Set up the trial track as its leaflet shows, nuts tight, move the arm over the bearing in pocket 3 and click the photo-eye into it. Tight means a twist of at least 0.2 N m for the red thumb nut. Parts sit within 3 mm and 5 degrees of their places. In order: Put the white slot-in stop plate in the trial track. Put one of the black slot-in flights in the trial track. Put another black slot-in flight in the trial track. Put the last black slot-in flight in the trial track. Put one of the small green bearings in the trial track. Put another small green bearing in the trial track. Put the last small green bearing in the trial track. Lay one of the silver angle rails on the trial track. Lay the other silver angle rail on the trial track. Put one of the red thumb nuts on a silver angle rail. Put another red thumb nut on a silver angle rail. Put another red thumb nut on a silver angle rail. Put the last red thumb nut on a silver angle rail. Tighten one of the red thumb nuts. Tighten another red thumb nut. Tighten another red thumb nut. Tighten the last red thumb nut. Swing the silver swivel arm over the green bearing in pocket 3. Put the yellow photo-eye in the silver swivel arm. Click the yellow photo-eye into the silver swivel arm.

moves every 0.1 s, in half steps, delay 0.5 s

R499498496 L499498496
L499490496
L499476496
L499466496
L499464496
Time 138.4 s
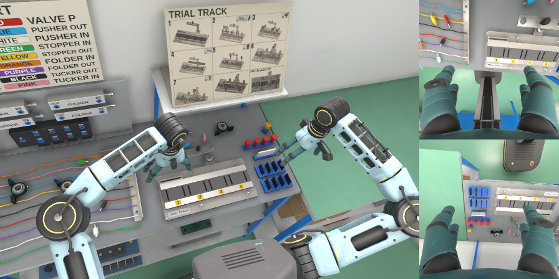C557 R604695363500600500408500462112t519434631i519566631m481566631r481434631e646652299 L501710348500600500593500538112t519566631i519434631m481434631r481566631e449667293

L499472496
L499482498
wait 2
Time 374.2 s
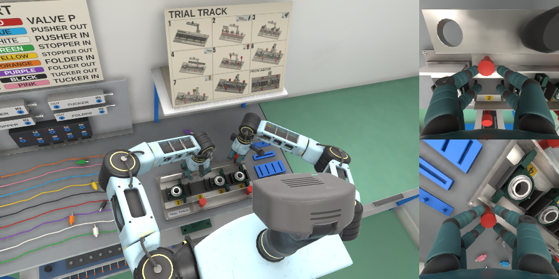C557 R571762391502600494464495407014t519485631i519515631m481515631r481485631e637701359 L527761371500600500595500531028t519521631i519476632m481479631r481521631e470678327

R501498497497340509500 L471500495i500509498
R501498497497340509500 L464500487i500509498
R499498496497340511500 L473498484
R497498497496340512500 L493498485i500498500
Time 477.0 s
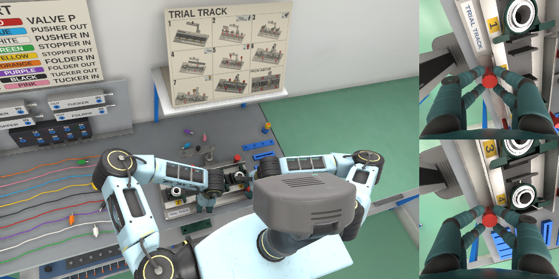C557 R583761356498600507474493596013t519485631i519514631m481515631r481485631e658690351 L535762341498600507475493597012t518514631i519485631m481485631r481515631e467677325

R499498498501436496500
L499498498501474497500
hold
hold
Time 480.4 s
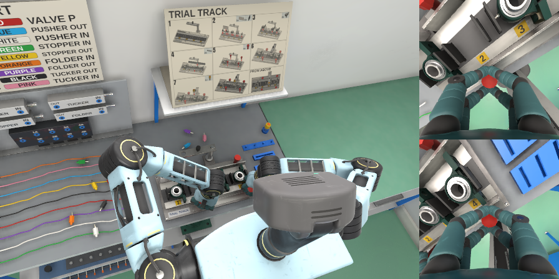C557 R583762357498600506580505440000t519495630i519505631m481505630r481496630e659697346 L535762341498600506579506439000t519504629i519494630m481496629r481505629e474663329

R498496494499656511500 L496496495497654511500
R498496494499656511500e501516489 L496496495497654511500
R498496494499654511500 L496498495497654511500e515482501
R497496497497646509500t500524484 L496498495497646509500
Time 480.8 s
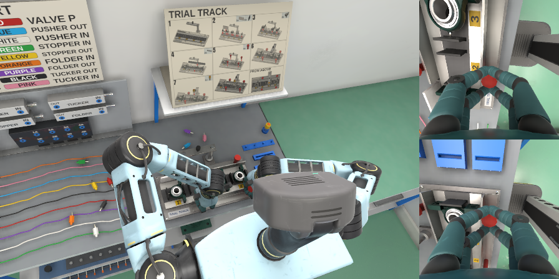C557 R583762357498600506518506402000t519495629i519505631m481505630r481496630e659700345 L535762341498600506516507402000t519503629i519494630m481496629r481505629e477659329

R497496497498606507500 L496498495498608507500
R497496497499562504500
hold
Rt499520488i500468476m500469478r500531477 L496496495501508502500
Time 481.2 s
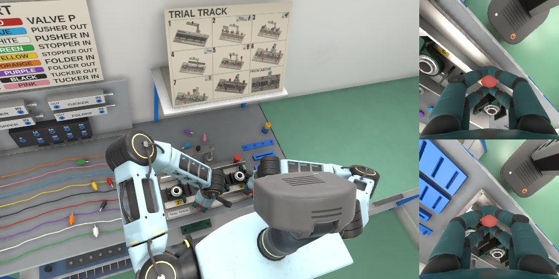C557 R583762357498600507429503430000t519495629i519505631m481505630r481496630e659703342 L535762341498600507428503430000t519503629i519494630m481496629r481505629e479656330

Rt499517490i500472481m500472482r500527481
hold
hold
R499496496502494499500t500515491i500475483m500475484r500525483 L496498495502494499500t499479486i500535473m500532475r500468476
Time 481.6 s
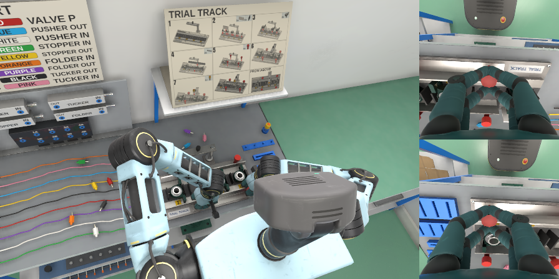C557 R583762357498600506405500469000t519495629i519505631m481505630r481496630e659705341 L535762341498600506405500470000t519503629i519494630m481496629r481505629e481655330

R499496496502482499500t500506496i500488492m500487492r500512492 L496498495502482499500t499491494i500520487m500517489r500482489
R499496496503442497500t500495500i500504499m500503499r500496499 L496498495501440497500t499505500i500499498m500498499r500502499e500502500
R499496496503398495500t499491502i500510501m500509501r500491501 L496496495503396495500t500511502i500491501m500490502r500509502
R499496496504364492500i500510501m500510501r500492501 L499496496503362491500
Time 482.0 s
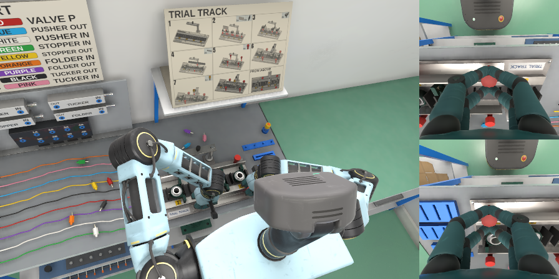C557 R583762357498600506405500470000t519495630i519505631m481506630r481496630e659705341 L535762341498600506404500471000t519503629i519494630m481496629r481505629e481655330

R499496496503348491500t499494501i500509501m500509501r500494500 L499498498505346490500i500492502m500493502r500509502
R499498498503342489500t500498500i500503500m500504501 L500500500504340488500i500493502m500495501r500504501
R499500498503340489500m500500501r500499500 L498500501505340490500i500497500m500498500
R499500498503340489500i500499500m500499500 L499500498504340488500i500499500m500500499e482520497
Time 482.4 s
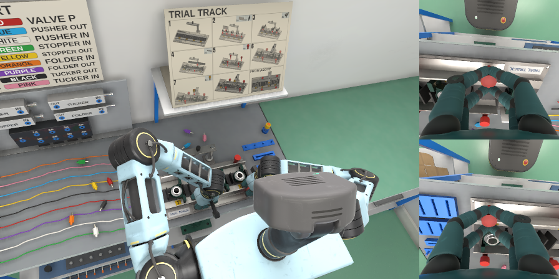C557 R583762357498600506415501447002t519490630i519508630m481508630r481491631e659703342 L535762340498600506414501448000t519508629i519492630m481492630r481507629e481655330

R499500498503340491500 L499498498504340488500i500501500
R499498498503340491500e499476515 L499498496504340488500i500501500m500501500
R499498498503340491500 L499500496503340489500
R499498498503340491500 L499500498503340489500
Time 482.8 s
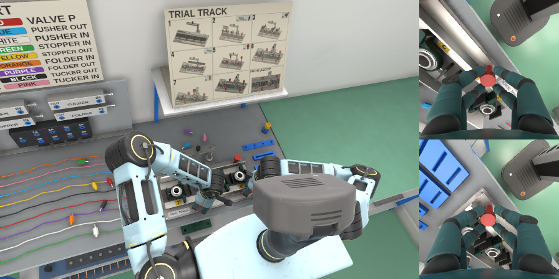C557 R583761356498600506485506401014t518485631i519516631m481516631r481485631e659701344 L535762341498600506484506402014t519515631i519484632m481484632r481515631e478659329

R499498498503340491500 L499500498503340491500
R499498498503340491500 L499498498505340490500e486524496
R499498496503340491500 L499498496505340490500
R499498496503340491500 L499500496505340490500
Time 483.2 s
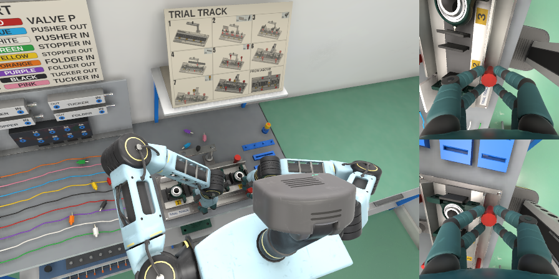C557 R583761357498600506575506434013t519485631i519515631m481515631r481485631e659697346 L535762341498600506574506433013t519515631i519485631m481485631r481515631e475662329

R499498498505340490500 L499500496503340489500
R499500498504340488500 L497500499503340489500e485530492
R499500498503340489500 L499500498504340488500
R499498498503340489500e494480515 L499500498505338490500
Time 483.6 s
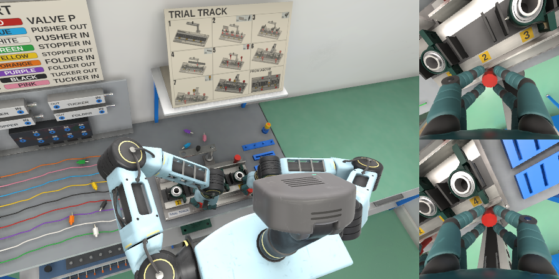C557 R583761357498600506599501517013t519485631i519515631m481515631r481485631e659695348 L535762341498600507599501515013t519515631i519485631m481485631r481515631e472666328

R499498498503340489500 L499498498503338491500
R499498498503340491500 L499498496503340489500
R499498498503340491500 L499500496503340489500e485538488
R499498498503340489500 L499500496505340490500
